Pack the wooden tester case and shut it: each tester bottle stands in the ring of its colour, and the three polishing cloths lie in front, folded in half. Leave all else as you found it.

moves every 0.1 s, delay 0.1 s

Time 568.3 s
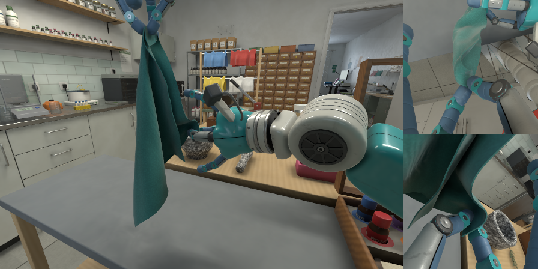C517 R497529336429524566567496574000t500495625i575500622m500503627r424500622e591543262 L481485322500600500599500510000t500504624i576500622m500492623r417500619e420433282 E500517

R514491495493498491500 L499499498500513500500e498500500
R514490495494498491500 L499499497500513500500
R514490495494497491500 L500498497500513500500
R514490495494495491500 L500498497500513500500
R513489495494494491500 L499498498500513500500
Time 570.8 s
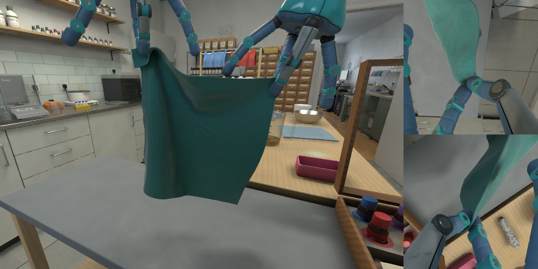C517 R528505320473596507513496599000t500495625i575500622m500503627r424500622e602486290 L480493318500600500540500408000t500504624i576500622m500492623r417500619e414442286 E500517

R504488493498493489500e494470502 L499504497500513500500e498502501
R502487493498493490500e492471502 L499503498500513500500
R502488492498494490500e492473501 L499504498500512500500
R501489493499495491500e492474500 L500503498500511500500
R500491495499496493500e492480500 L500502498500509500500
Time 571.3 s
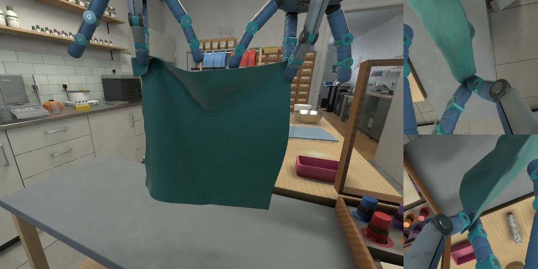C517 R530499316494600501499499600000t500495625i575500622m500503627r424500622e597467292 L480496317500600500514500401000t500504624i576500622m500492623r417500619e413444287 E500517

R500494496499497495500e496487499 L500501498500506500500
hold
hold
hold
hold
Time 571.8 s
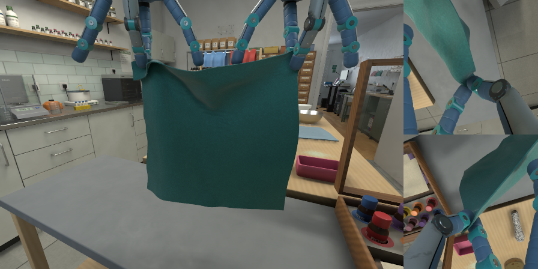C517 R530497315500600500496500600000t500495625i575500622m500503627r424500622e596463291 L480496317500600500507500400000t500504624i576500622m500492623r417500619e413444287 E500517

hold
hold
hold
hold
hold
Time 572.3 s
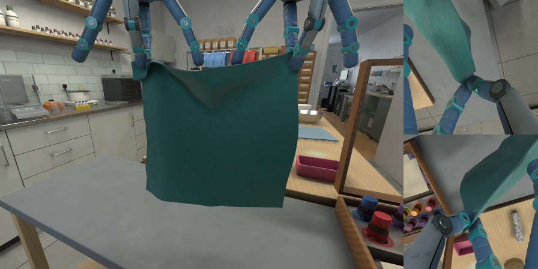C517 R530497315500600500496500600000t500495625i575500622m500503627r424500622e596463291 L480496317500600500507500400000t500504624i576500622m500492623r417500619e413444287 E500517

hold
hold
hold
hold
hold
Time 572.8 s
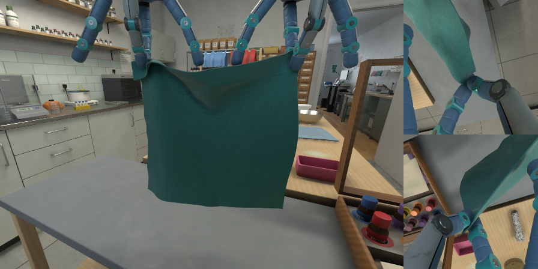C517 R530497315500600500496500600000t500495624i575500622m500503626r424500622e596463291 L480496317500600500507500400000t500504624i576500622m500492623r417500619e413444287 E500517

hold
hold
hold
hold
hold
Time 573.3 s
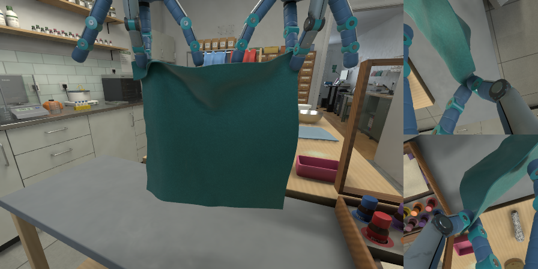C517 R530497315500600500496500600000t500495625i575500622m500503627r424500622e596463291 L480496317500600500507500400000t500504624i576500622m500492623r417500619e413444287 E500517

hold
hold
hold
hold
hold
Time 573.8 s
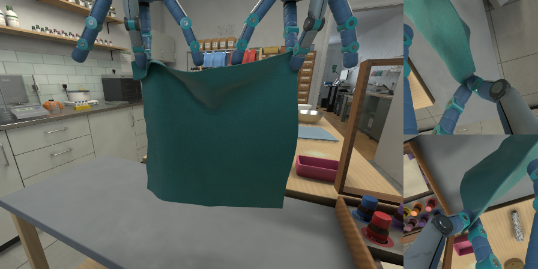C517 R530497315500600500496500600000t500495625i575500622m500503627r424500622e596463291 L480496317500600500507500400000t500504624i576500622m500492623r417500619e413444287 E500517

hold
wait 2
B500500499
B500500492
B500500479
R501498498 L501499498 B500500464
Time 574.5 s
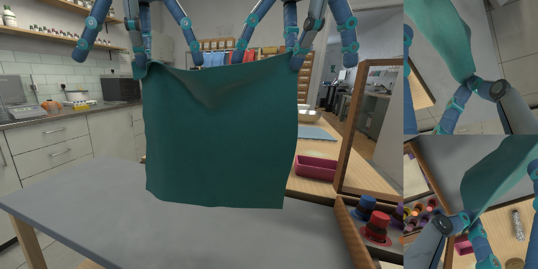C517 R530497315500600500496500600000t500495625i575500622m500503627r424500622e596463291 L479497317500600499507499400000t500504624i576500622m500492623r417500619e413444287 E500517

L502498498501501500500 B500499453
B500497444
R501499500 B500495437
L501500500 B500493430
B500491427
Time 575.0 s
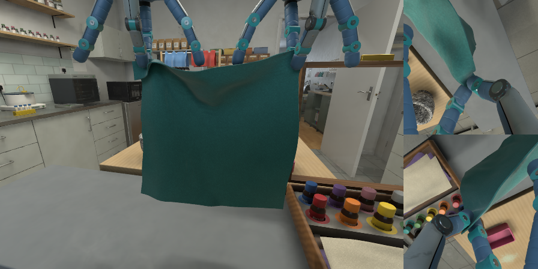C517 R530497315500600500496500600000t500495625i575500622m500503627r424500622e594463294 L480496317500600500506500400000t500504624i576500622m500492623r417500619e412444285 E500517

B500488428
B500485431
B499483435
B499480443
B499478448
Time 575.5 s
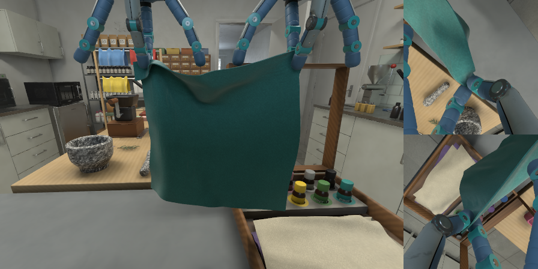C517 R530497315500600500496500600000t500495625i575500622m500503627r424500622e596463291 L480497317500600500506500400000t500504624i576500622m500492623r417500619e413444287 E500517

R500499500 B499475456
B499473466
B499472474
B500471484
hold
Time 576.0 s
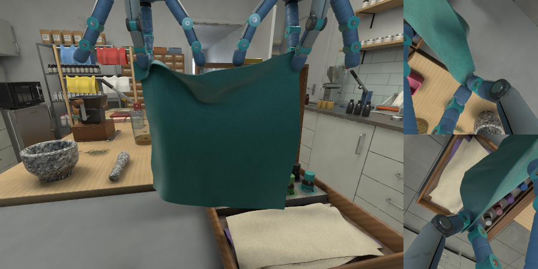C517 R530497315500600500496500600000t500495625i575500622m500503627r424500622e596463291 L480497317500600500506500400000t500504624i576500622m500492623r417500619e413444287 E500517

L500498499
hold
L499499499
hold
hold
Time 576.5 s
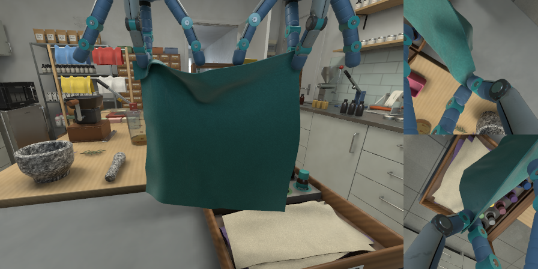C517 R530497315500600500496500600000t500495625i575500622m500503627r424500622e596463291 L480497317500600500506500400000t500504624i576500622m500492623r417500619e413444286 E500517

R499498499
hold
hold
B500500500
hold
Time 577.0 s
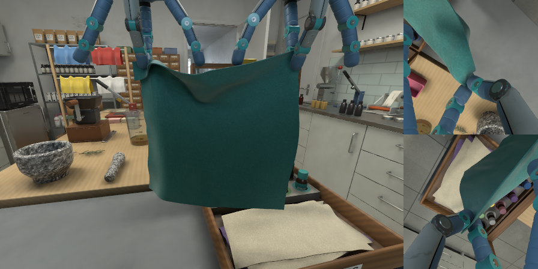C517 R530497315500600500496500600000t500495625i575500622m500503627r424500622e596463291 L480497317500600500506500400000t500504624i576500622m500492623r417500619e413444287 E500517

hold
R497499500500499500500 L497498499500499500500
R495500503 L495500502 E499500
R498498499 E483510
R503497496 L502497496 E455529
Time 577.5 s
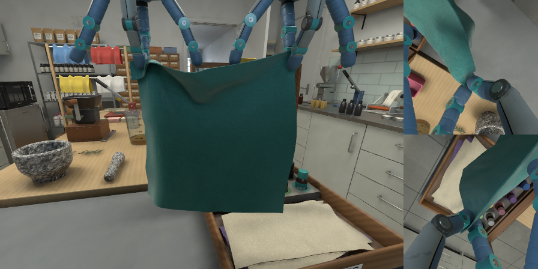C517 R529497315500600499494501600000t500495625i575500622m500503627r424500622e595463291 L479497317500600500507500400000t500504624i576500622m500492623r417500619e413444286 E500517

R504498497 L504498498 E424549
R502499500500501500500 L503499501500501500500 E405561
E408559
E432543
hold
